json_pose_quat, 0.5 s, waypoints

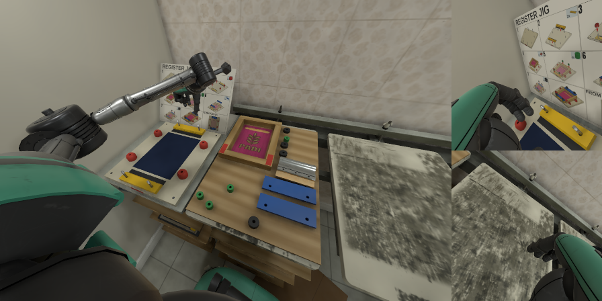R 448 -328 957, 1 -2 -100, 100 -1 1, 96, tips 15 -12 123, 21 106 124, 4 106 125, -13 107 122, -28 104 102. L 517 470 992, 7 22 -97, -32 -92 -23, 44, tips 15 -17 124, 24 -76 125, 6 -76 125, -10 -41 66, -21 -39 60. Base. Head 30 38. Camera 120 71 1285, 60 38 -71, 49 -87 -5
{"right": {"position": [0.448, -0.328, 0.957], "rotation": [0.010, 0.710, 0.704, -0.001], "gripper": 0.096, "thumb": [0.015, -0.012, 0.123], "index": [0.021, 0.106, 0.124], "middle": [0.004, 0.106, 0.125], "ring": [-0.013, 0.107, 0.122], "little": [-0.028, 0.104, 0.102]}, "left": {"position": [0.517, 0.470, 0.992], "rotation": [0.115, -0.979, 0.167, -0.017], "gripper": 0.044, "thumb": [0.015, -0.017, 0.124], "index": [0.024, -0.076, 0.125], "middle": [0.006, -0.076, 0.125], "ring": [-0.010, -0.041, 0.066], "little": [-0.021, -0.039, 0.060]}, "base": [0.000, 0.000, 0.000], "head": [0.522, 0.663]}

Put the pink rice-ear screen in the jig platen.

{"right": {"position": [0.448, -0.328, 0.956]}, "left": {"position": [0.511, 0.452, 0.949], "rotation": [0.041, -0.993, 0.109, -0.012], "middle": [0.006, -0.077, 0.125], "little": [-0.022, -0.039, 0.060]}}
